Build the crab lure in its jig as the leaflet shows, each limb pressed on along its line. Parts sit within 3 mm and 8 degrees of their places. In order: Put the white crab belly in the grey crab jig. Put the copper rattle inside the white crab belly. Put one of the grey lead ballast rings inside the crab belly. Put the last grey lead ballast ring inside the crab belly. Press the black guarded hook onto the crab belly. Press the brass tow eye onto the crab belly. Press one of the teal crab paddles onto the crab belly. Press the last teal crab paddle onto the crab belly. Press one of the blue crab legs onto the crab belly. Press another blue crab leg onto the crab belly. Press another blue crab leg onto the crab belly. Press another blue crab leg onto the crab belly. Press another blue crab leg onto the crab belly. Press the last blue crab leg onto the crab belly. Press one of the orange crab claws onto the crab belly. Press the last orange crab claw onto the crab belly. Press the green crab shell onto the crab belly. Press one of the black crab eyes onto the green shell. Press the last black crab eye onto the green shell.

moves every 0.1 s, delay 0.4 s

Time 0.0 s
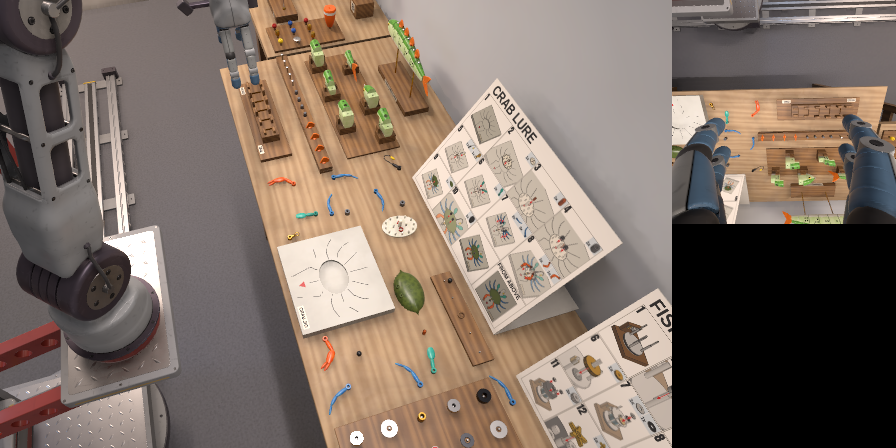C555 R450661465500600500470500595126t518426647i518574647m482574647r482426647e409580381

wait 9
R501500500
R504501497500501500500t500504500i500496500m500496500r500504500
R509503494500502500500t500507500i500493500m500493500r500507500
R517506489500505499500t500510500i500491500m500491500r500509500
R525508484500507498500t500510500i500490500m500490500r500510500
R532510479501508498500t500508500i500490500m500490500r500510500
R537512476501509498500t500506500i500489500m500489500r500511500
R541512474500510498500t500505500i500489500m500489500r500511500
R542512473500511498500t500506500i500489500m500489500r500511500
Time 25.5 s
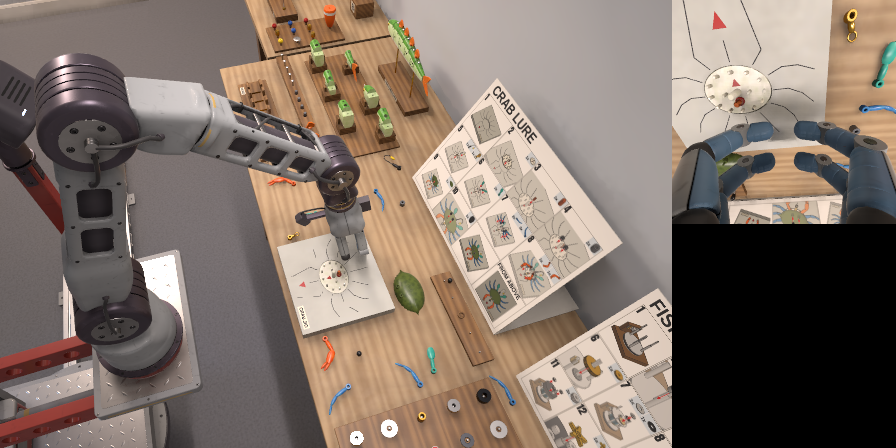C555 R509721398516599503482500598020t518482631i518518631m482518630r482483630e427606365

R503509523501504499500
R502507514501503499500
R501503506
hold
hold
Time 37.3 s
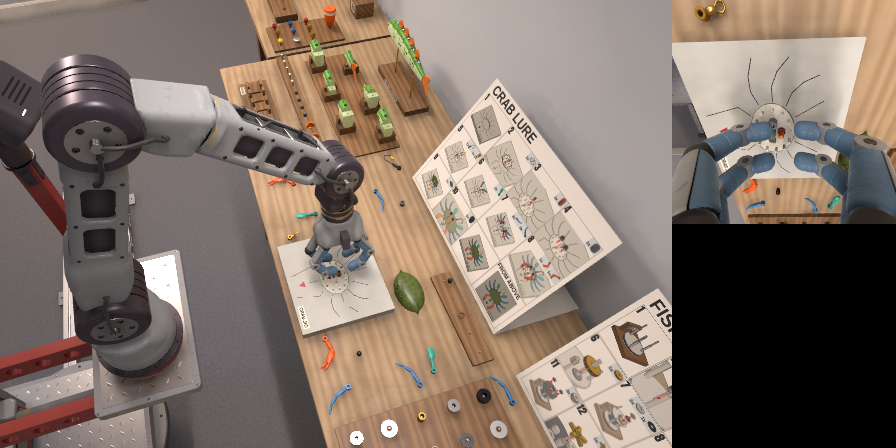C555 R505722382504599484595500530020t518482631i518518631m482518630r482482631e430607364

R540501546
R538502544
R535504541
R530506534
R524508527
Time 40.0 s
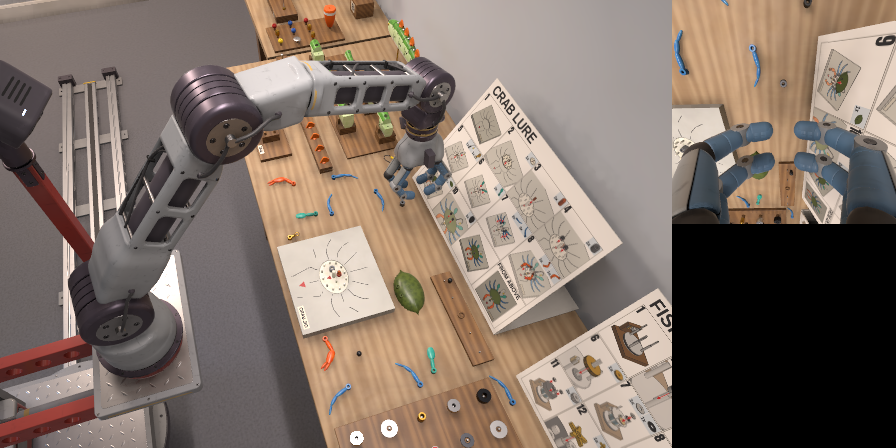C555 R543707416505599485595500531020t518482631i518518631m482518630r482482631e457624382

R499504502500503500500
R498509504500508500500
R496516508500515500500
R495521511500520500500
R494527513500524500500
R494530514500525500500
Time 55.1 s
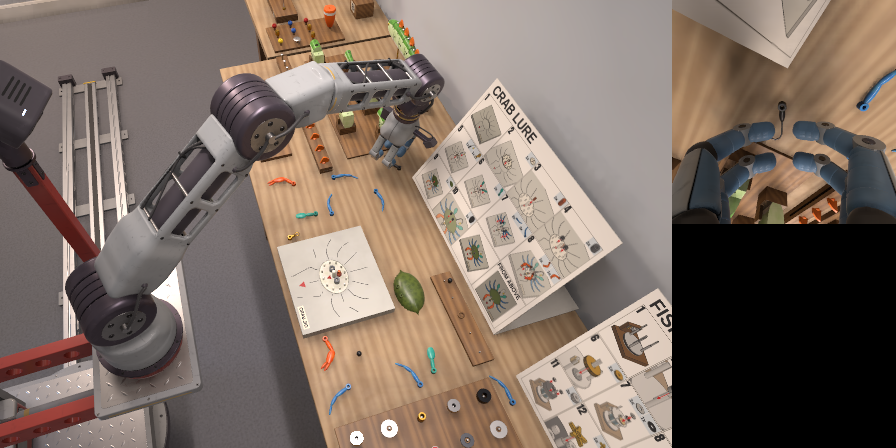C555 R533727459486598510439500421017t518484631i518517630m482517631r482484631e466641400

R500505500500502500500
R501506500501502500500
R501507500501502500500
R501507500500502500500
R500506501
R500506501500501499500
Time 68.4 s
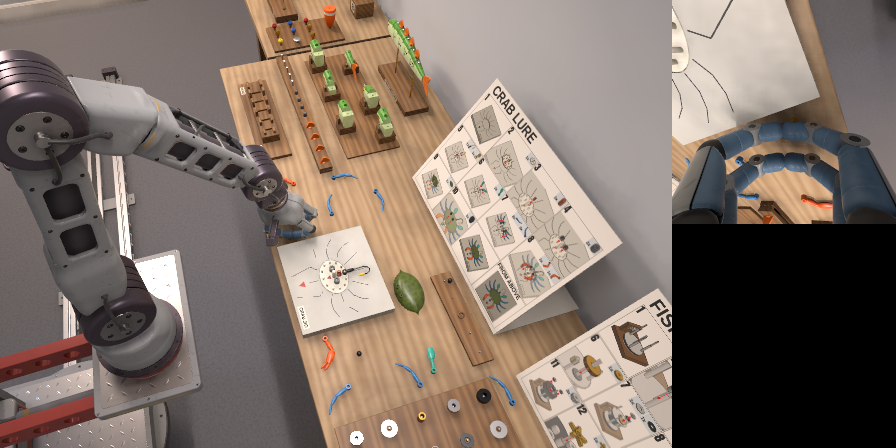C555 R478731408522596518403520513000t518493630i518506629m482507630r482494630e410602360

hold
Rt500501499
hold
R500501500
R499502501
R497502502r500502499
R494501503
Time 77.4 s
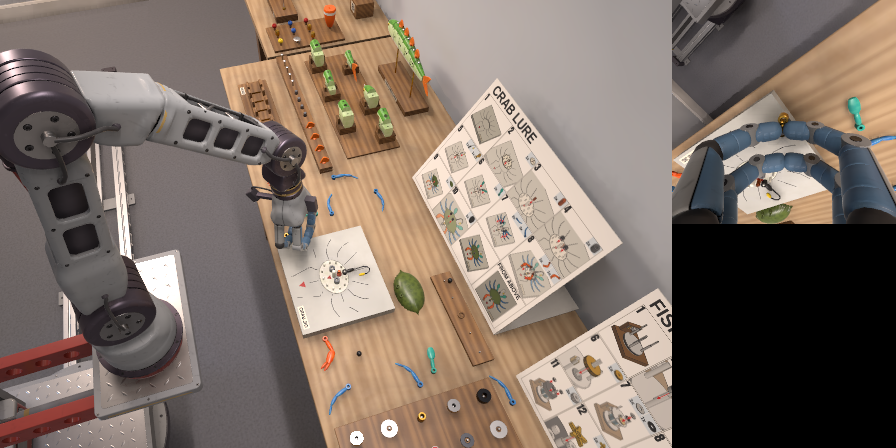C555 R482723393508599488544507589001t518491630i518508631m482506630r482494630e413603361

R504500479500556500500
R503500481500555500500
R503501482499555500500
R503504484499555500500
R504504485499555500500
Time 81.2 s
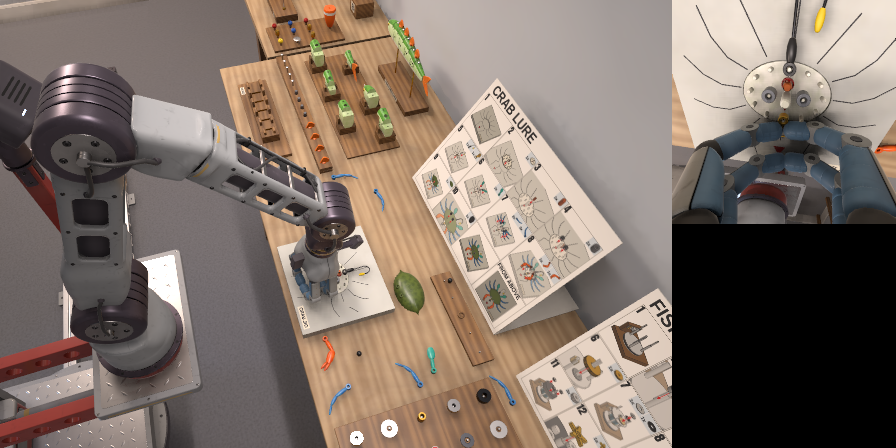C555 R487729371484599500544507410000t518491630i518508630m482506630r482494630e426605358

R500495500t500499499i500501499m500501499r500499499
R500491500t500498500i500503500m500502500r500498500
R500489500t500495500i500506500m500507500r500493500
R500488501t500499501i500502501m500503501r500497501
R499493506499501500500t500497500i500504500m500505500r500495500
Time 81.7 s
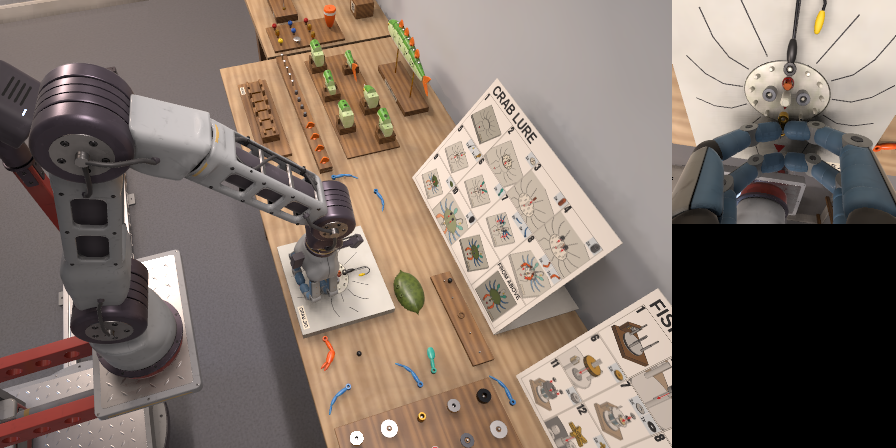C555 R487727371484599500544507410003t518490630i518508630m482508630r482492630e425605358

R498497513498503500500t500497500i500504500m500504500r500496500
R496500525497505499500m500504500r500496500
R495500537495507498500
R493500551493509498500
R492501560492511499500
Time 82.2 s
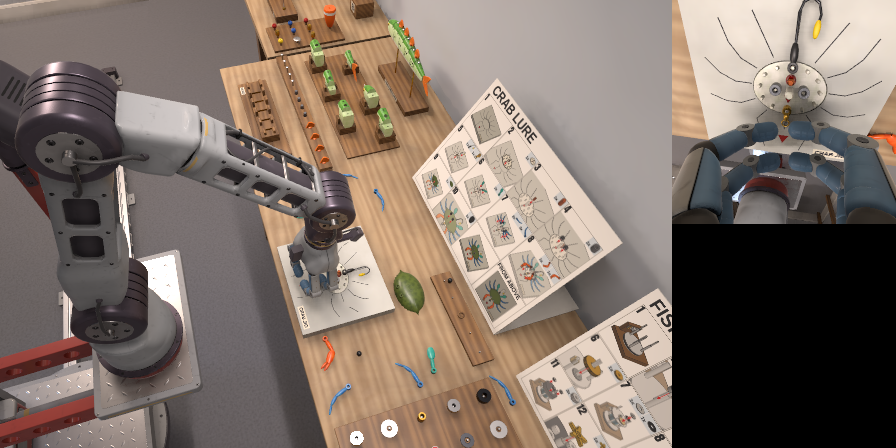C555 R487723374484599499542506410013t518486630i518514631m482514630r482486630e423604358

R492502564493511499500
R492504561493511499500
R493505552494510499500
R495506541495508500500
R497506527497505500500
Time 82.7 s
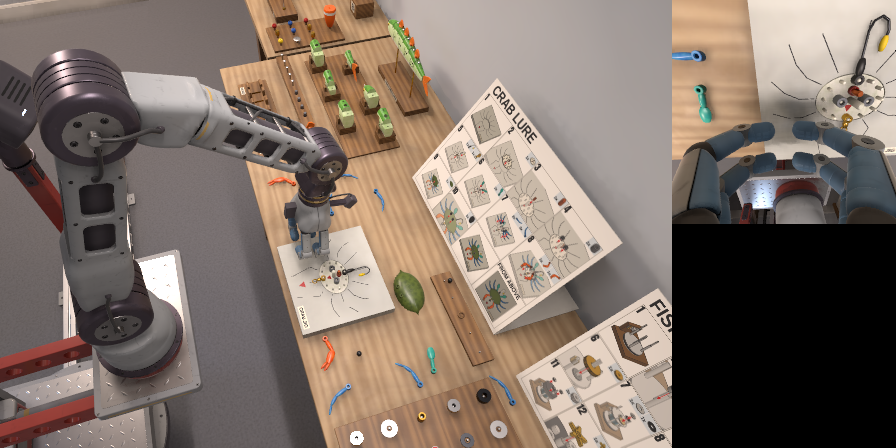C555 R484724399486598490528494404016t518484630i518516631m482516630r482484630e425606368

R498505516499503500500
R499503507
hold
R500500500500500500500
hold
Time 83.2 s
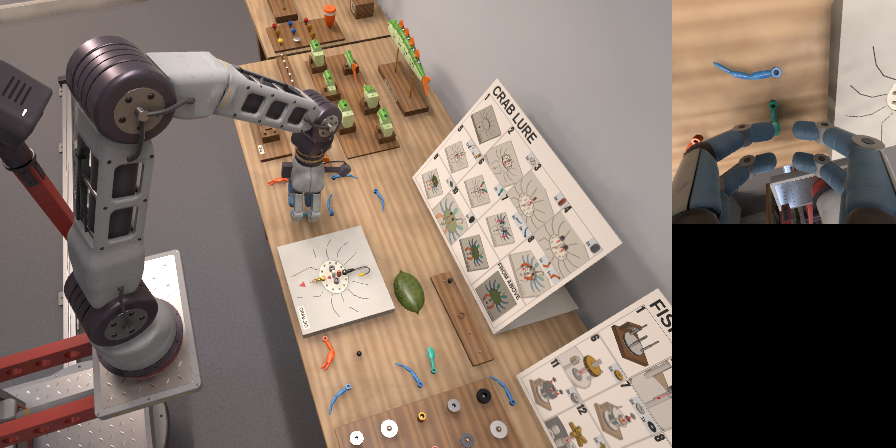C555 R481726417485597483516486402016t518484630i518516631m482516630r482484630e430610379

hold
R500501500
R501504500
R501506500500501500500
R501506500
R500506500
R501506500
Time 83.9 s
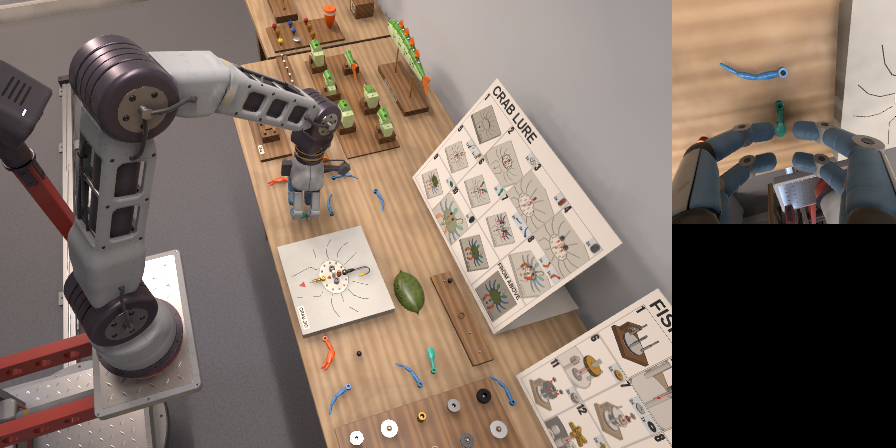C555 R481727418485598483516486402016t518484630i518516631m482516630r482484630e431610379

R500506500
R500506501
R500506501
R500506500
R500505500
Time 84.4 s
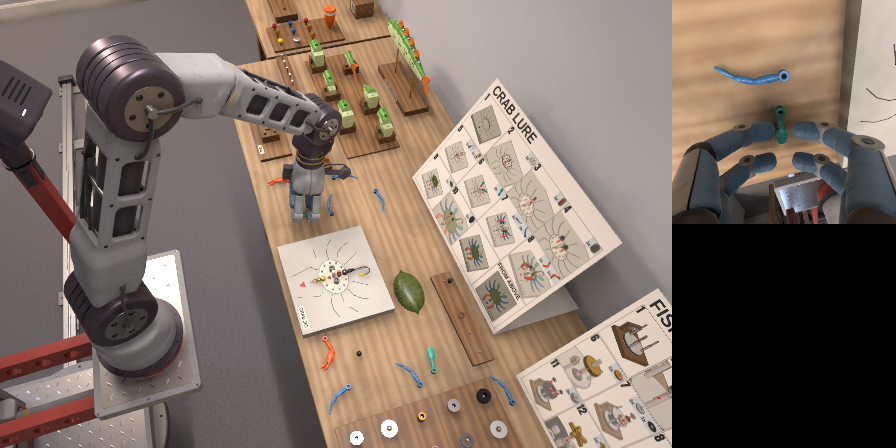C555 R481730418485598484515486402016t518484630i518516631m482516630r482484630e432611380

R500504500
R500504500
R500504499
R500500500t500499501
Rt500499502
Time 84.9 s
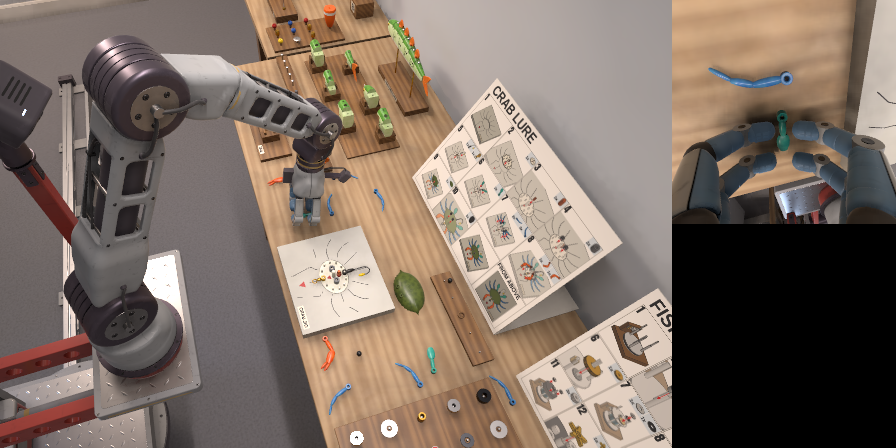C555 R481733418485598484515486402016t518484630i518516631m482516630r482484630e433612381

Rt500499502
hold
hold
hold
Rt500501501i500499500m500499500r500501500
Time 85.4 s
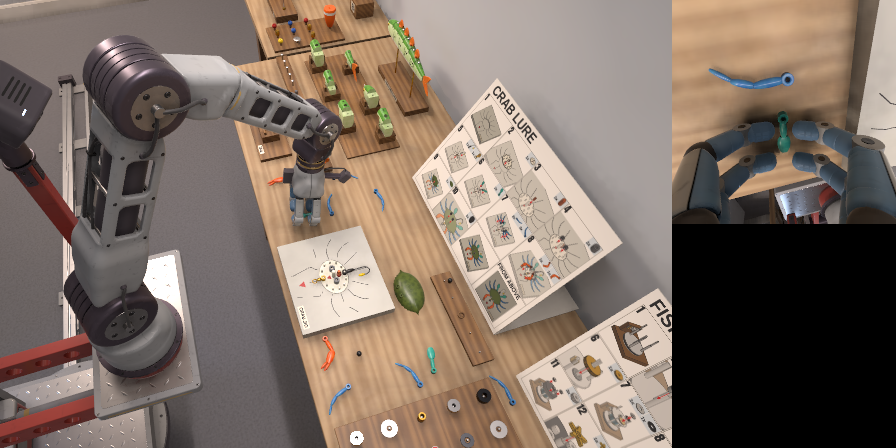C555 R481733418485598484515486402016t518484630i518516631m482516630r482484630e433612381

Rt500504500i500495500m500496500r500504500
R500501499t500505500m500495500r500505500
Rt500504500i500495500m500495500r500505500
Rt500503500i500495500m500495500r500505500
R500500500t500503500i500495500m500495500r500505500
Rt500503500i500495500m500495500r500505500
Rt500499500i500499499m500498500r500502500
Rt500501499i500496497m500498498r500502498
Rt500502498i500494496m500496497r500504497
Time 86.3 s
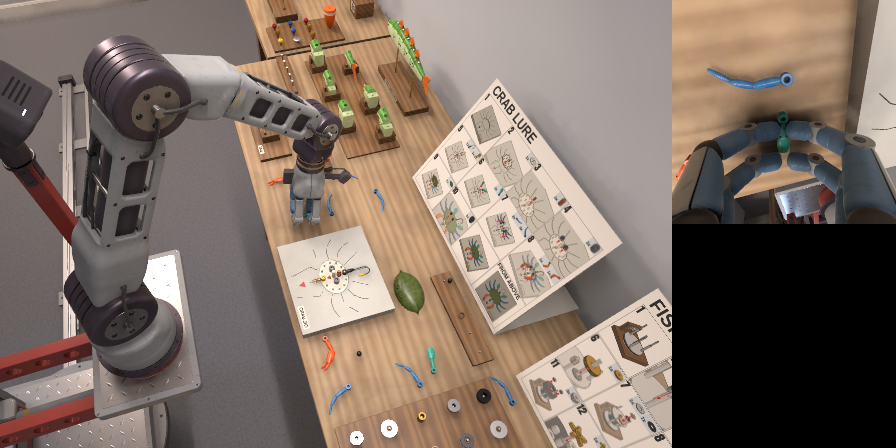C555 R481733418485598484515486402003t518490630i518509631m482509631r482491631e434612381

R500500500i500495497
R500496500t500504498i500494497m500496498r500504498
R500491500
R500486500
R500483500
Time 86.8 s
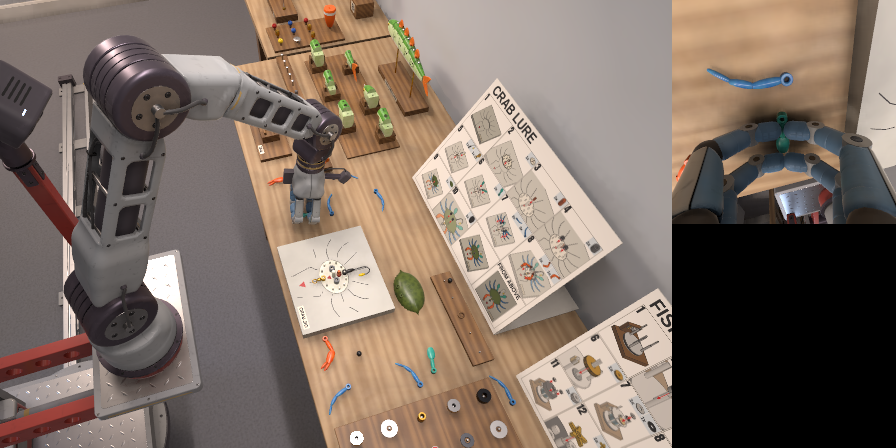C555 R481733418485598484515486402002t518490630i518508630m482506630r482494630e434612381

R500486500
hold
R500499500500500501500
hold
hold
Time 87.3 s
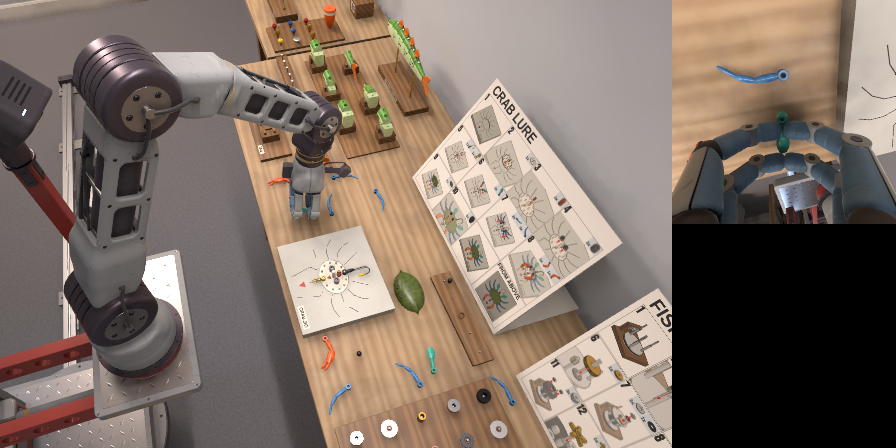C555 R481727418485598484515486402002t518490630i518508631m482506630r482494630e431610379

R502498497500495500500
R504495492500489500500
R507490485500478500500
R510487478500469500500
R514485472500460500500
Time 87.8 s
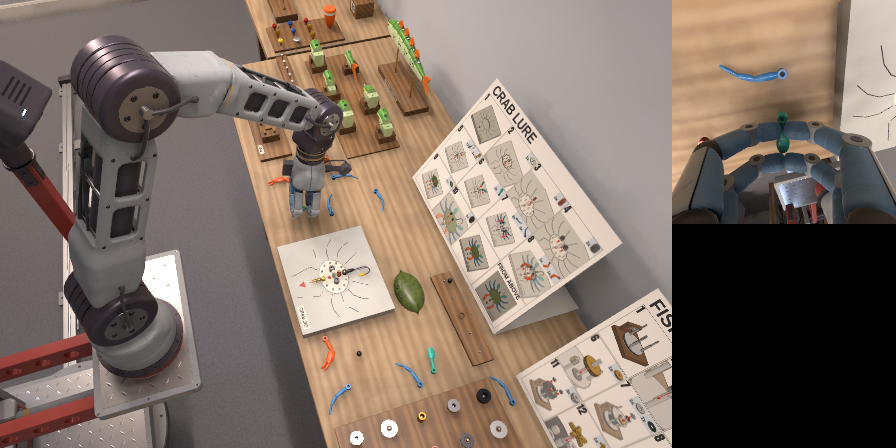C555 R481726417485597483517486402002t518490630i518508631m482506630r482494630e431610379

R517486468500453500500
R519490467500449500500
R520495466500448500500
R521498468500448500500
R521499469499448499500
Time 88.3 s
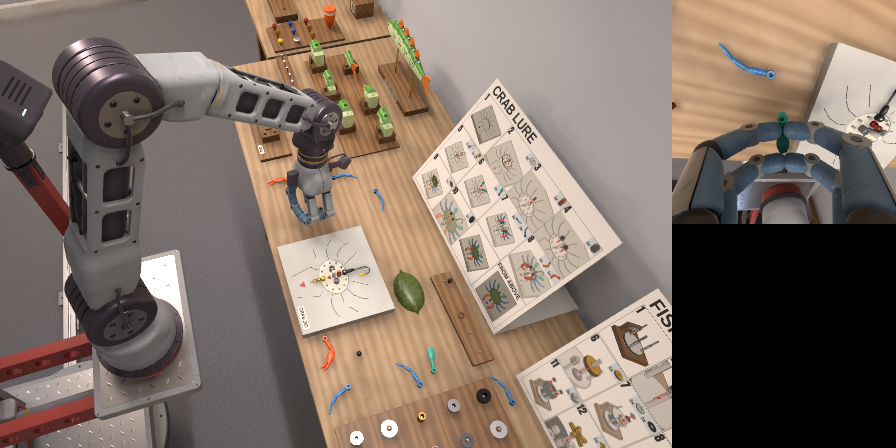C555 R488720406496598478567487427002t518490630i518508631m482506630r482494630e426607373

R521500471499449499500
R521500472500450500500
R520501475500452500500
R518501477500454500500
R517503479500456499500
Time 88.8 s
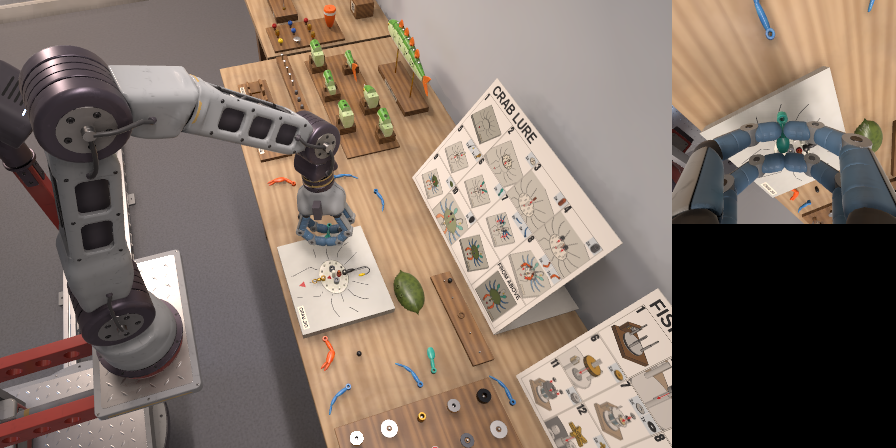C555 R499719390515597483599486506002t518490630i518508631m482506630r482494630e420604364

R516506480500458499500
R515509482500460499500
R514511484499463500500
R512511487499468500500
R508510491500476500500i500495498
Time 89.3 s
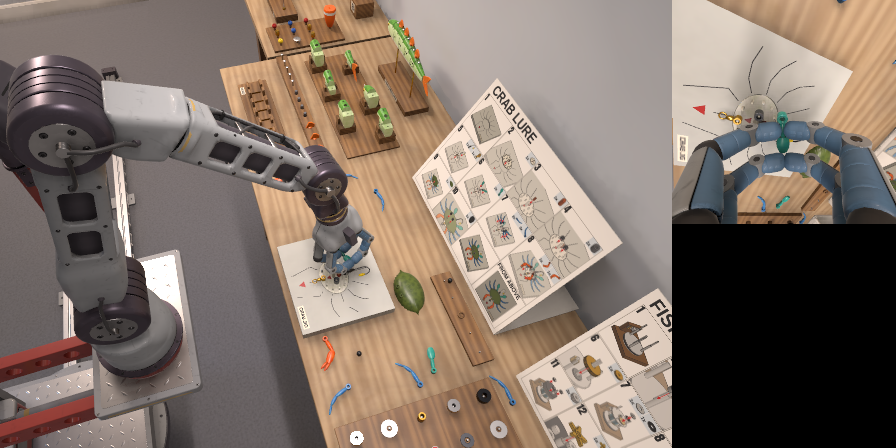C555 R508720379522597499566486574002t518490630i518508631m482506630r482494630e420604358

R504507494500485499500
R502504497500493499500
hold
hold
hold
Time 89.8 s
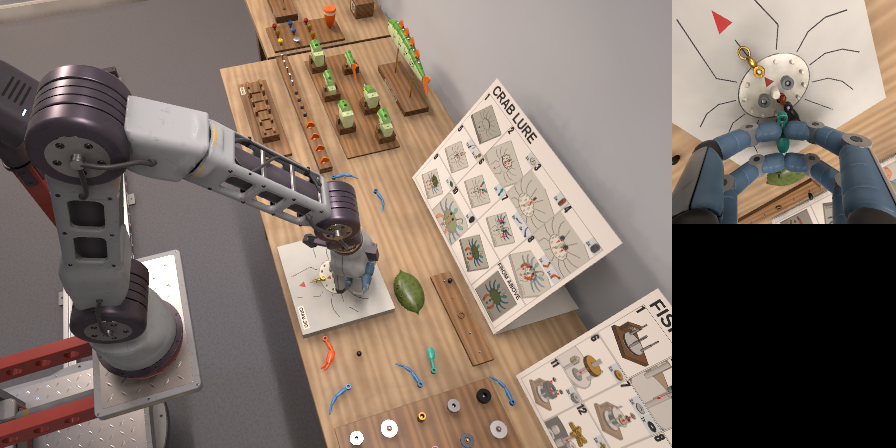C555 R513725373521597509524486596002t518491630i518508631m482506630r482494630e426605356

hold
R499500499
R499501498499499501500
R499502499
R500503500
R500502500
R500503500
R500503500
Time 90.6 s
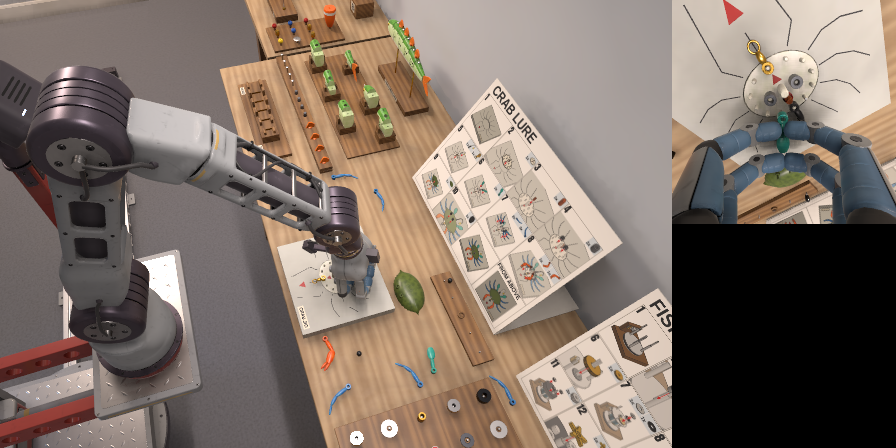C555 R513725373520597509522487597002t518491630i518508631m482506630r482494630e427605356

R500504500
R500504500
R499505500
R499505500
R500500500
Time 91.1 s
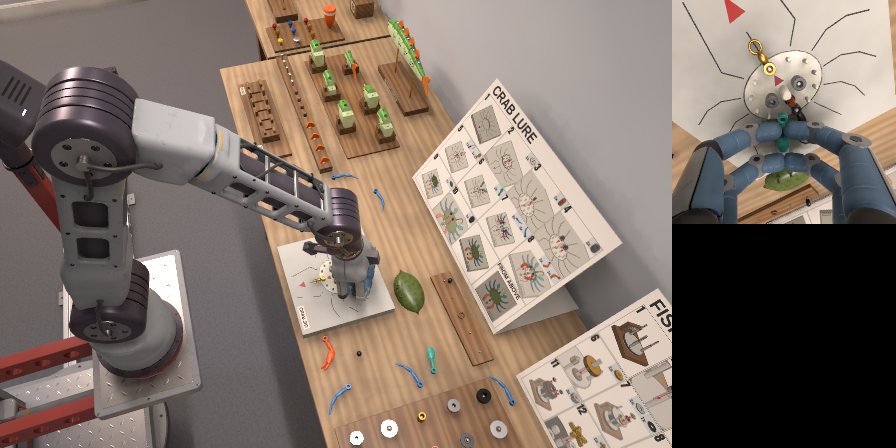C555 R513727373520598509521487597002t518491630i518508631m482506630r482494630e427606357

hold
R500497500
hold
hold
hold
